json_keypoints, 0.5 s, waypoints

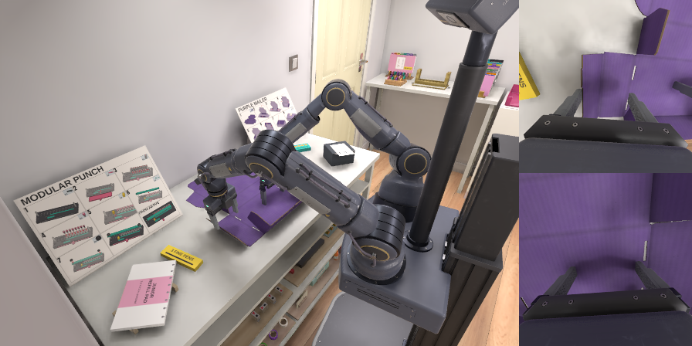R 529 -60 835, 0 0 -100, -16 -99 0, 110. L 565 210 899, -2 -13 -99, -15 -98 13, 85. Base. Camera -8 797 1594, 49 -69 -54, -84 -54 -6
{"right": {"points": [528.5, -60.0, 954.8, 539.3, 3.8, 834.7, 518.0, -124.1, 834.9]}, "left": {"points": [567.0, 224.8, 1017.7, 557.2, 158.0, 905.5, 573.0, 261.1, 892.0]}, "base": [0.0, 0.0, 0.000]}

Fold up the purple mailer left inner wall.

{"right": {"points": [527.5, -58.3, 940.8, 537.5, 3.3, 819.5, 516.5, -124.8, 822.1]}, "left": {"points": [564.2, 184.6, 1056.2, 551.4, 102.7, 963.4, 560.3, 161.3, 934.0]}, "base": [0.0, -0.1, 0.000]}
